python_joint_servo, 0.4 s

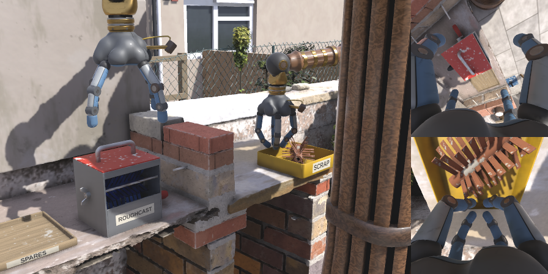R joints 47 66 -112 120 59 -84 22, 501 -115 62, 0 0 -100, 55 84 0, 30, tips 0 -25 179, 25 0 179, 0 25 179, -25 0 179. L joints -9 92 96 146 -87 -85 -109, 264 521 289, 0 -1 -100, -89 -46 0, 190, tips 0 105 178, 105 0 179, 0 -105 179, -105 0 179. Torso joints 394. Base. Camera -693 857 488, 84 -48 -25, -50 -87 -1
right.servo_j([0.820, 1.159, -1.948, 2.091, 1.026, -1.474, 0.387])
right.gripper.move(0.030)
right.move_thumb(0.000, -0.025, 0.179)
right.move_index(0.025, 0.000, 0.179)
right.move_middle(0.000, 0.025, 0.179)
right.move_ring(-0.025, 0.000, 0.179)
left.servo_j([-0.161, 1.611, 1.676, 2.541, -1.510, -1.484, -1.902])
left.gripper.move(0.190)
left.move_thumb(0.000, 0.105, 0.178)
left.move_index(0.105, 0.000, 0.179)
left.move_middle(0.000, -0.105, 0.179)
left.move_ring(-0.105, 0.000, 0.179)
torso.move(0.394)
base.move(0.000, 0.000, 0.000)

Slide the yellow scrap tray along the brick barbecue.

right.servo_j([0.823, 1.138, -1.974, 2.065, 0.994, -1.451, 0.376])
right.gripper.move(0.029)
left.move_thumb(0.000, 0.104, 0.178)
left.move_index(0.106, 0.000, 0.179)
left.move_middle(0.000, -0.104, 0.179)
